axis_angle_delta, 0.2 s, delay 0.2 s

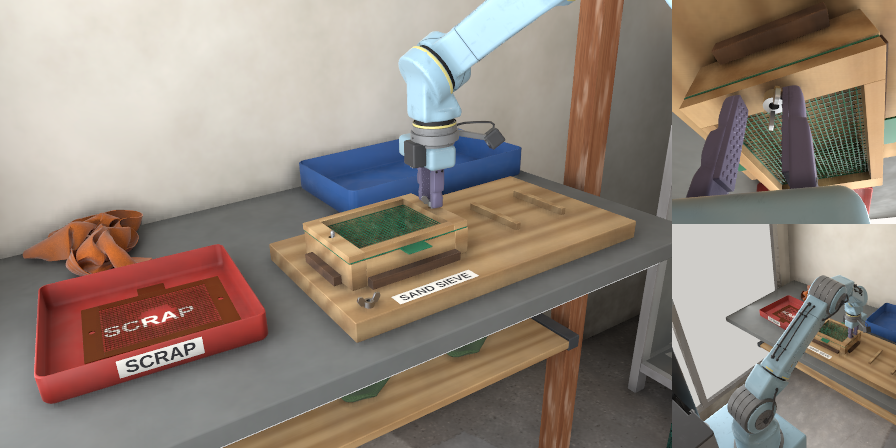R 672 32 900, -1 0 -100, -99 13 1, 26. Camera 3 541 1230, 82 -41 -40, -48 -88 -7

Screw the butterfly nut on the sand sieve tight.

position: -0.2 0.3 0.7; rotation: -0.15 -0.06 0.99 0.1; gripper: 4.3
